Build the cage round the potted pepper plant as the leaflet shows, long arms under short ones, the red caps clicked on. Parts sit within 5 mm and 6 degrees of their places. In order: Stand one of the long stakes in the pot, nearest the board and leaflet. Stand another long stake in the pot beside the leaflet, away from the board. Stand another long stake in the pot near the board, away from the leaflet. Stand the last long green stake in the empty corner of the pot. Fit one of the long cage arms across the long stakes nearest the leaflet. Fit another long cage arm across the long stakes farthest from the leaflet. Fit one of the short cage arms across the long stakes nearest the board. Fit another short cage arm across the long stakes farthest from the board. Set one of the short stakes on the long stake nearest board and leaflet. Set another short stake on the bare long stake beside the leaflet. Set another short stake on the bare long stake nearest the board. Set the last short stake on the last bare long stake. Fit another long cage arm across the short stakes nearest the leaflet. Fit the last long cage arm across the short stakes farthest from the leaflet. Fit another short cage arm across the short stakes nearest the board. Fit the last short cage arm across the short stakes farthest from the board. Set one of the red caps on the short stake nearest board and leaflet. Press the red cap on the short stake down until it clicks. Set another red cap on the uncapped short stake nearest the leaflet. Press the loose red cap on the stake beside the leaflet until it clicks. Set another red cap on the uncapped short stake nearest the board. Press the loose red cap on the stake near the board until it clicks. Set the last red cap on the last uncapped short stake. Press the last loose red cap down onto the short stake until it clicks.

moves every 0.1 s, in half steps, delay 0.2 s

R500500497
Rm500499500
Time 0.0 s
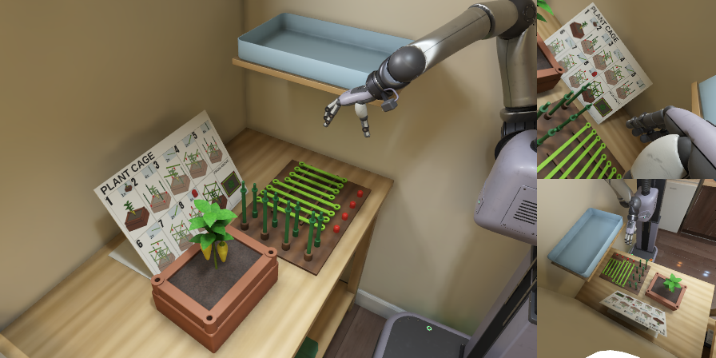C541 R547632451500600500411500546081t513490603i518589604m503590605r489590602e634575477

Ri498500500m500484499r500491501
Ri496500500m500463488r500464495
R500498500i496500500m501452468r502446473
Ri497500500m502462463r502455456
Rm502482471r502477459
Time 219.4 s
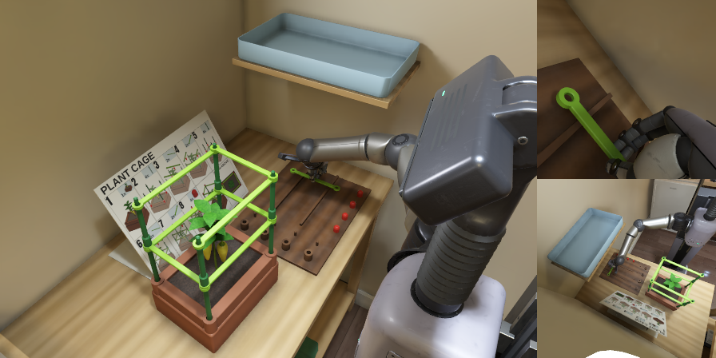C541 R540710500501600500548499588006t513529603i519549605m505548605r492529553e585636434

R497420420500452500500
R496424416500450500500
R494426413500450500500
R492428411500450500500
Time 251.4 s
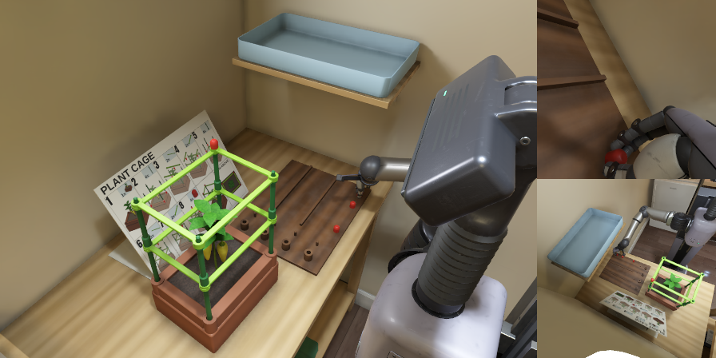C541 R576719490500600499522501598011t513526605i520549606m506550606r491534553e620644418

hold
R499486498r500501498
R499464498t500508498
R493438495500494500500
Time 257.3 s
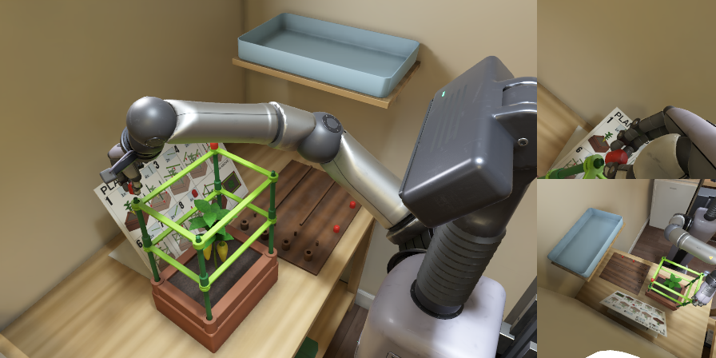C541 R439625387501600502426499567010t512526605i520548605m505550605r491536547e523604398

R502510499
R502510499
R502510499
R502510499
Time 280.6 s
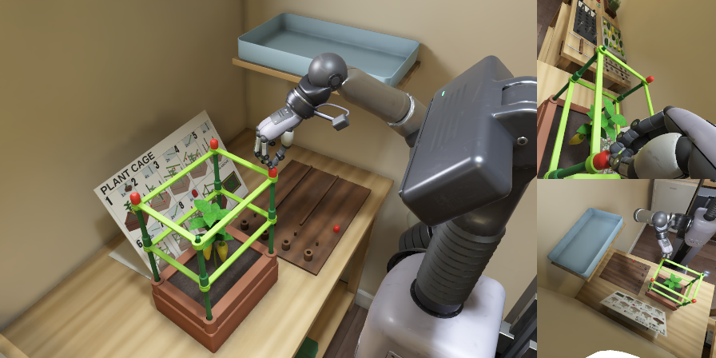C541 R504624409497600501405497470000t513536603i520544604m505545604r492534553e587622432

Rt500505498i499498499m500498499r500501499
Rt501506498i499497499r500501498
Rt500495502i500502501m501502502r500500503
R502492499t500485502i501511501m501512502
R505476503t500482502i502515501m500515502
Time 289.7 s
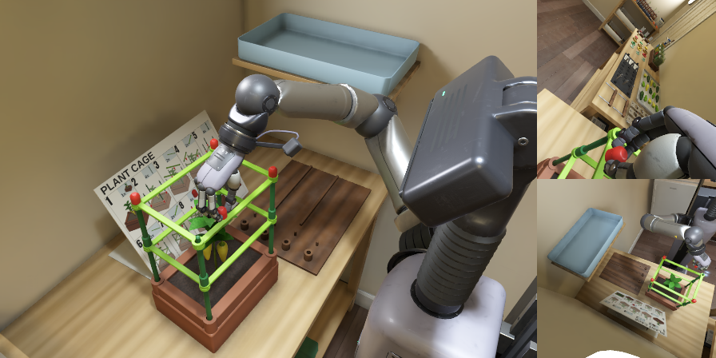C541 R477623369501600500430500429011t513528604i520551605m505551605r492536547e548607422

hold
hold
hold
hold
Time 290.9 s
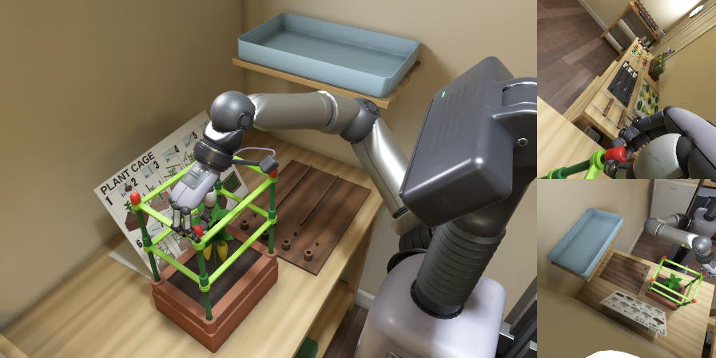C541 R472628365497600498433497426011t513528604i520551605m505551605r492536547e546609422

R500510497
R500508497
hold
hold
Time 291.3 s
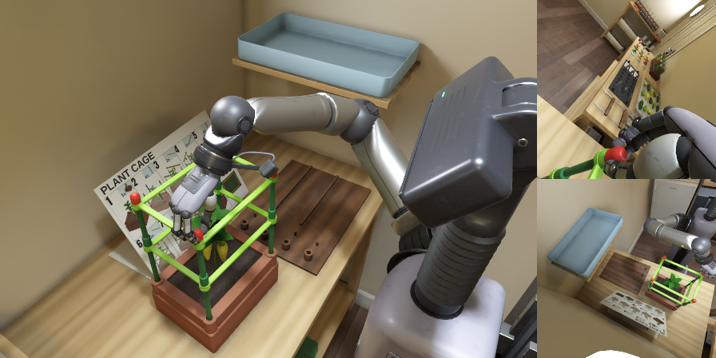C541 R472629364497600498433497426011t513528604i520551605m505551605r492536547e546610422

hold
Rt501506498i499497499m500497498
Rt500502500i500499500m500499500
Rt500499500i500501500m500501500
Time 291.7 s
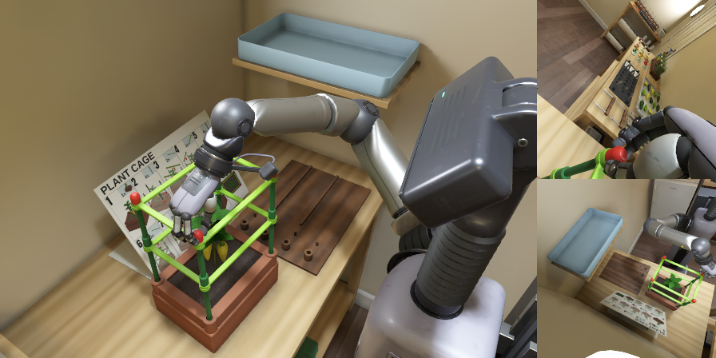C541 R472630364497600498433497426011t513528604i520551605m505550605r492536547e546610422

Rt500498500i500502500m500502500
Rt500497500i500504500m500503500
Rt500496500i500505500m500504500
Rt500496500m500505500r500499504
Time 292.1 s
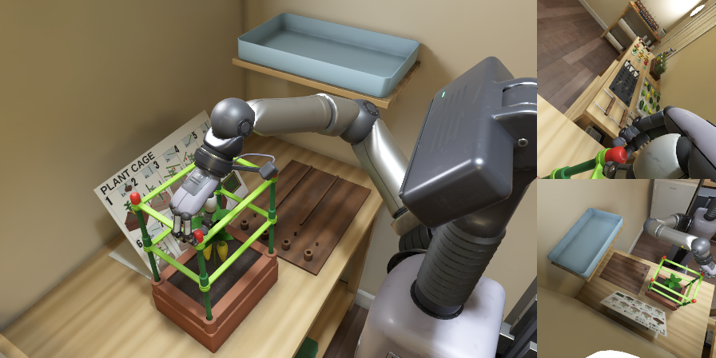C541 R472630364497600498433497426014t513526605i520553605m505552605r492536547e546610422

hold
Rr500499504
Rr500499504
Rr500499504
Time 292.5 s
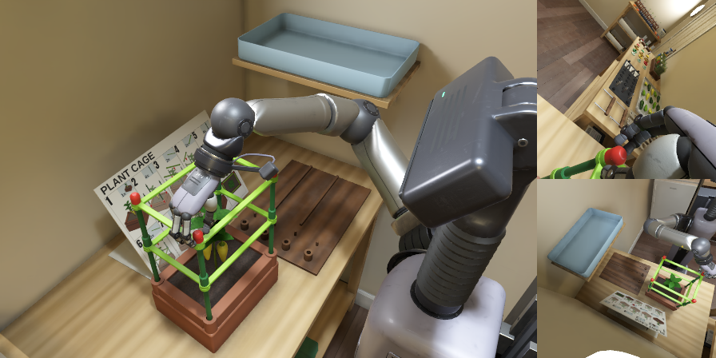C541 R472630364497600498433497426023t513522605i520557605m505557605r492535551e546610422

hold
hold
R500490497
R500478497
R500468497
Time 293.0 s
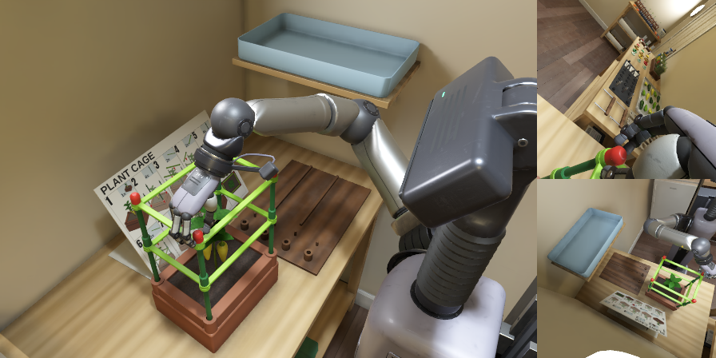C541 R472630364497600498433497426023t513521605i520557605m505558605r492534555e546610422

R501466494
R501476494
hold
hold
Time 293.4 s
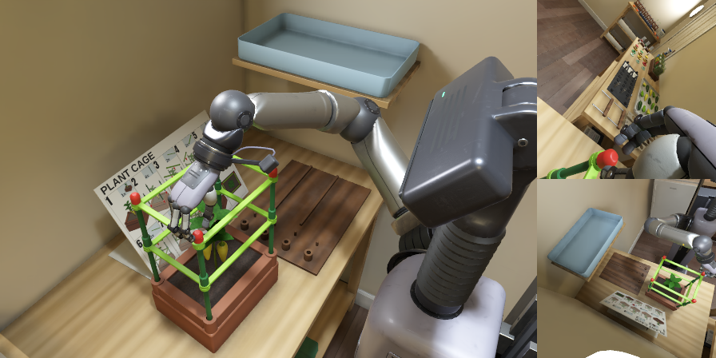C541 R472625364497600498433497426023t513521605i520557605m505558605r492534555e545607421

hold
hold
Rt500505500i500495500m501495500
hold
Rt499505500i500495500m500495500
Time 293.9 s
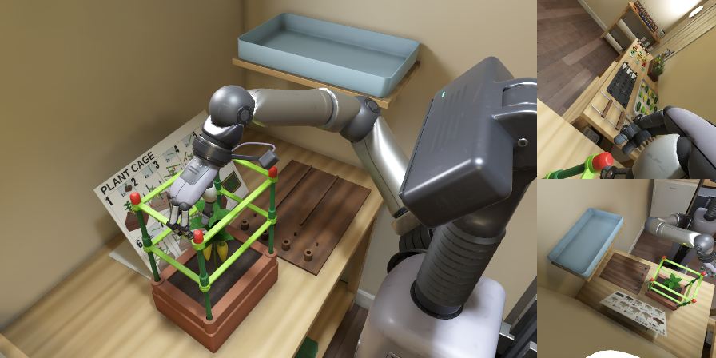C541 R472624364497600498433497426023t513522605i520557605m505557605r492534555e545607421

Rt499505500i500495500m500495500
Rt500505500i500495500m500495500
Rt500505500i500495500m500495500
Rt501506498i499497499m500497499
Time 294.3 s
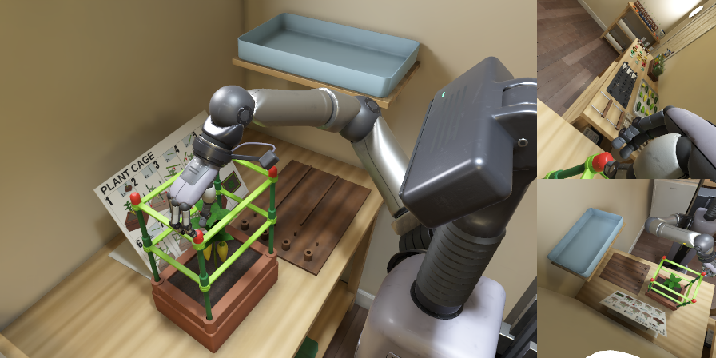C541 R472624364497600498433497426011t512528605i520551605m505551605r492534555e545607421

Rt502520492i498490496m499491495r500500499
R500502497t500506498i499497499m500497499r500499500
R500510497t501514494i499493497m499493497r500500499
R499516496t501504499i499497499m500498500r500500498
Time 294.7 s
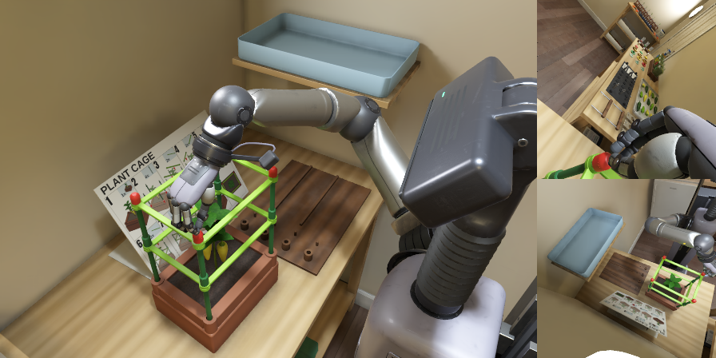C541 R472624364497600498433497426000t513538602i519545604m505544603r492534554e545607421

R497520497t500497501i500500501m500501501e497514505
R497522497t500492503i500503502m501504502r500500502
R497530497i500501501
R496536498502500499500t499491503m500502501
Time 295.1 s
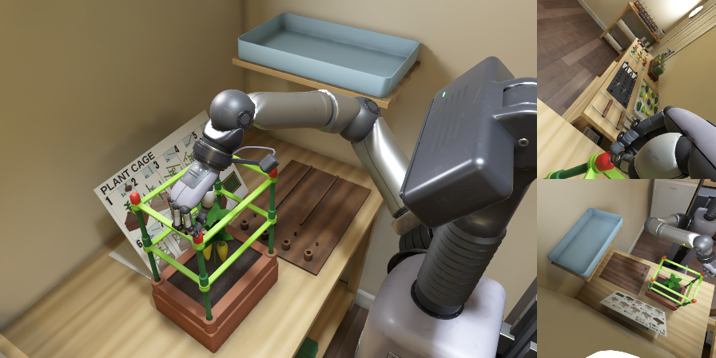C541 R472626364497600498433496426000t513539602i520546605m505545604r492534553e545608421

R494542499t498490503
R493544501t498488504
R493544501t498486505m500502502
R491534502t499488504i500498499m500502501
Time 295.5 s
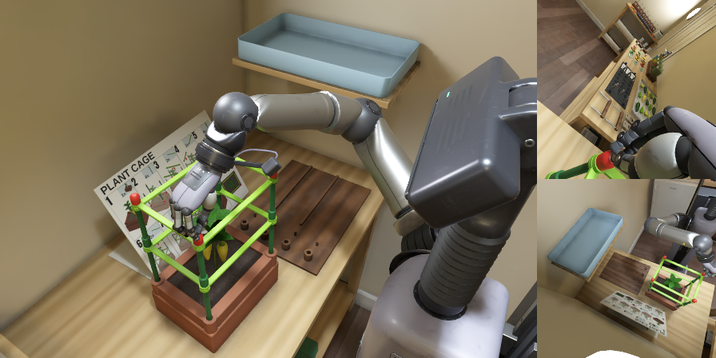C541 R472626363495600497433494426000t514540601i520548606m505546604r492534556e546609422

R493516503t500499501i499494498m500498500r500500498
R493498503t501506497i498491496m500494497
R497478503t501508496i498491496m500493497r500500497
R499470498t501507497
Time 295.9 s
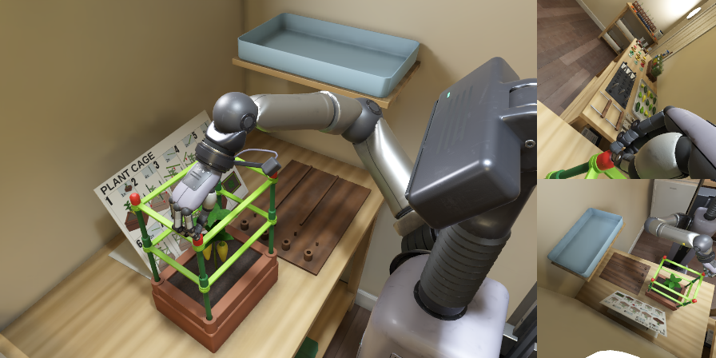C541 R472626364496600498433496426000t514540602i519546605m505546604r492534554e545608421

R503470497t499492503i501502501m500503502r500500502
Rm500503502
hold
hold
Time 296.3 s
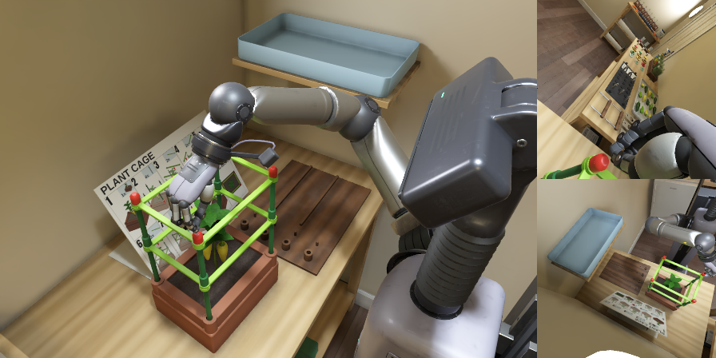C541 R472622364497600498433497426000t513536603i520546605m505545604r492534555e545606420

hold
R507494492t500495500i500504499m500505500
R517490489t500487500i500512499m500513500e503500503
R532486482t500479500i500520500m500521500
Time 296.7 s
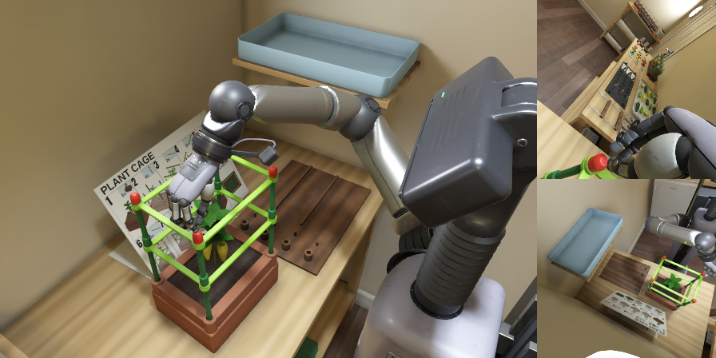C541 R472622364497600498433497426003t512532604i520547605m505547605r492534556e545606420

R547486475i500518500
R565486466
R583486456
R595486449e544486510
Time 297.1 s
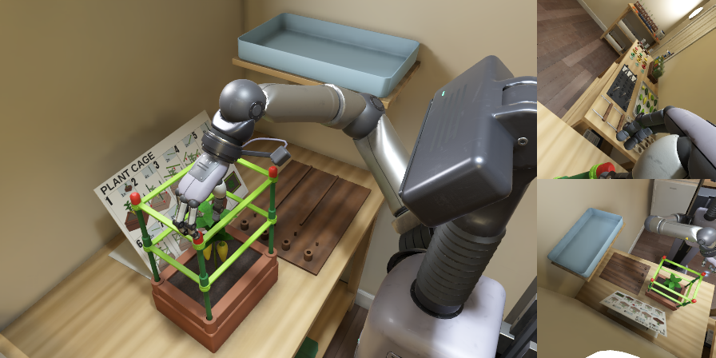C541 R477620361497600498433497426039t512514604i520566605m505566605r492534556e547606421

R602488445e543486509
R601490447e542486507
R590492453e539484504
R563496467e527490501
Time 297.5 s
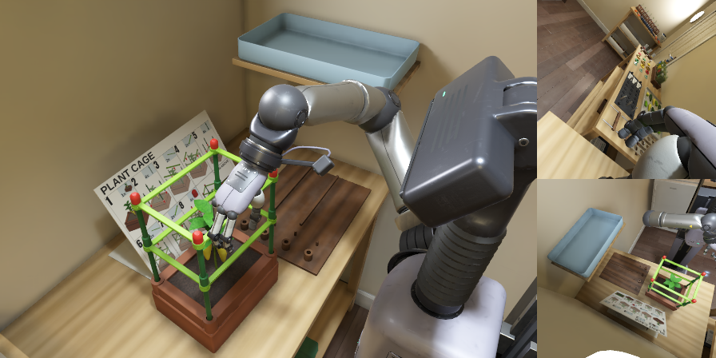C541 R493618353497600499433497426045t512511604i520568605m505568605r492534556e554603422

hold
hold
hold
hold
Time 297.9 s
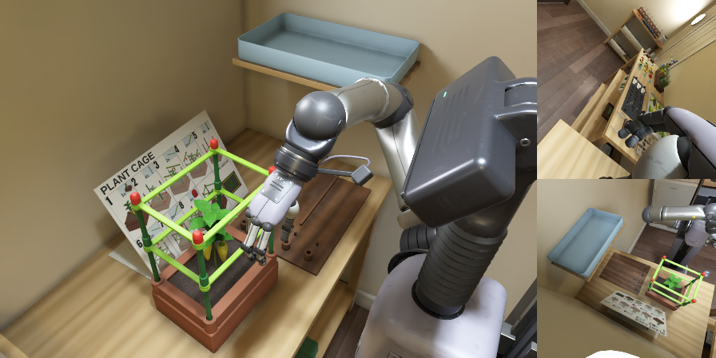C541 R503617348497600498433497426045t512511604i520568605m505568605r492534556e559601423

R499498518t501506500i500495500m500495500
R500496544
R500494582502500499500
R500494611t500504500i500496500m500495500
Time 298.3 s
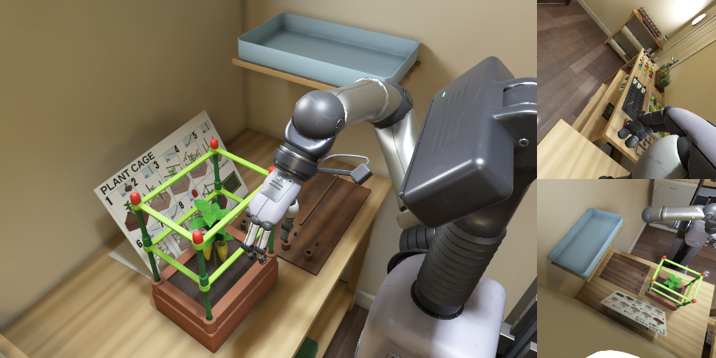C541 R503617351497600498433497426038t513514604i520565605m505565605r492534556e561602424

R502494630t500504500i500496500m500495500
R503494637500500497500i500496500e550550529
R504494638502500496500t500504500i500496500m500495500e542544523
R501496638t500504500i500496500m500495500e535538518
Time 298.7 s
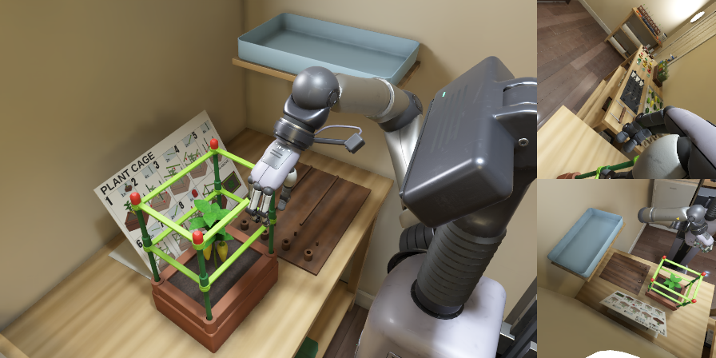C541 R504616371497600499433497426028t513519604i520560605m505559605r492534556e570610429

R499502632t500504500i500496500e531532513
R498506625503500497500t500504500i500496500m500495500e523526510
R499512607t500504500i500496500m500495500
R498518587t500504500i500496500
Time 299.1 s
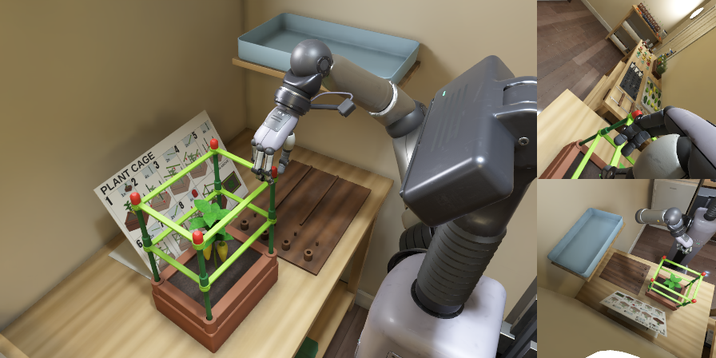C541 R504616394499600499433498426020t513523604i520556605m505554605r492534556e575616431

R498528564t500504500i500496500m500495500
R498534545502500499500t500504500i500496500m500496500
R497526525t500504500i500496500
R499514511t499504500i500496500
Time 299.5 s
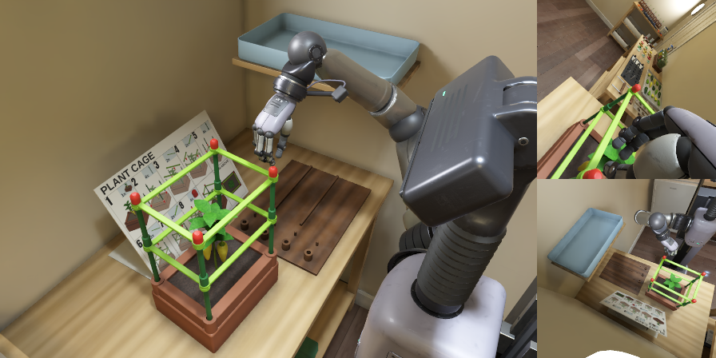C541 R504621407500600500433500426010t513527604i520551605m505548605r492534556e578619432

Rt500505498i499498499m500497499
Rt502520492i498491496m499490495r500500498
Rt501507498i499497499m500497499r500500499
Rt502516493i499492497m500493496r500500498
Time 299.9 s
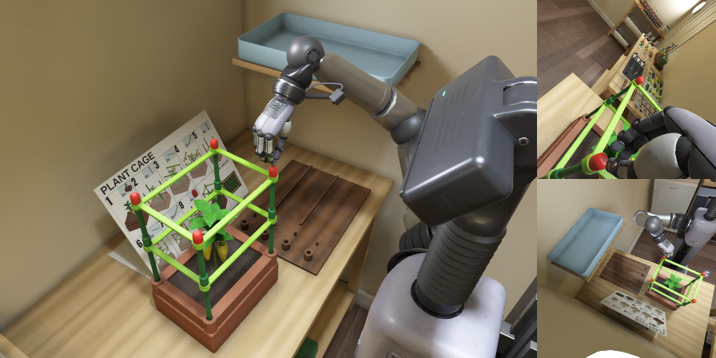C541 R504622409500600500433500426002t513532604i520547605m505546605r492534556e578620433

R503496495t501509496i499496499m500498499
R509492492t500495500i500506501m500508501r500499500
R523486484t499477503i502518501m500520502r500500501
R538484477t499472503i502520501m500521502r500500502
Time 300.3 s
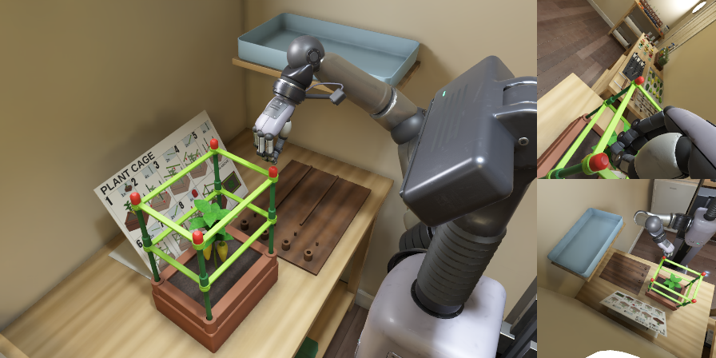C541 R504622408500600500433500426000t514539601i519546604m505544603r492534554e578620433

R556484467i501517500m500519501
R574486461i499509500
R589486454t500495500i499504500
R599488448
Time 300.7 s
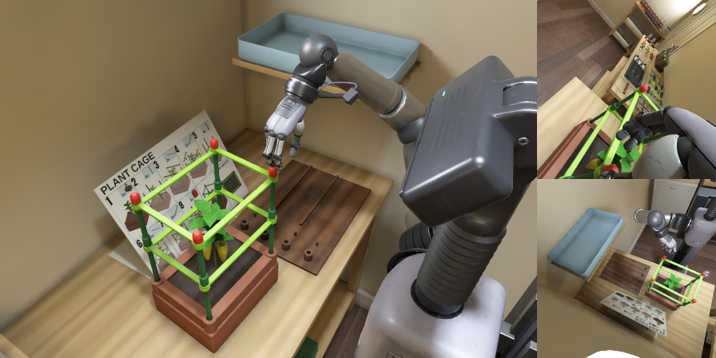C541 R511620405500600500433500426039t513514604i521566605m505565605r492534555e582620432

R601488447
R596490448
R577492458
R545496473
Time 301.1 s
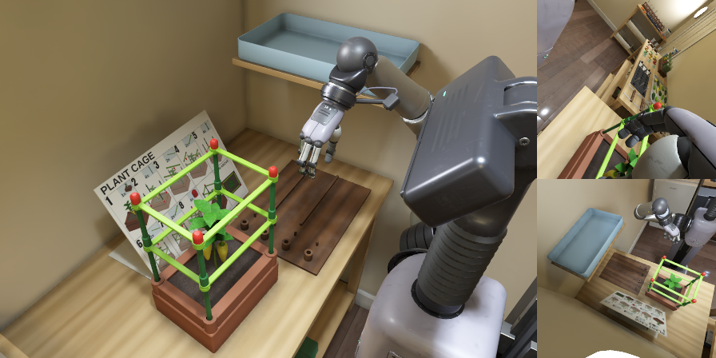C541 R529618395500600500433500426045t513511604i520568605m505568605r492534556e595623430

hold
R502500496
hold
hold
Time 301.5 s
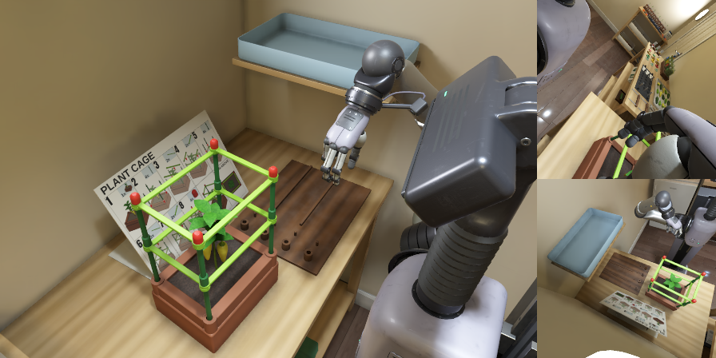C541 R535617392500600500433500426045t513511604i520568605m505568605r492534556e599624430

hold
hold
hold
hold
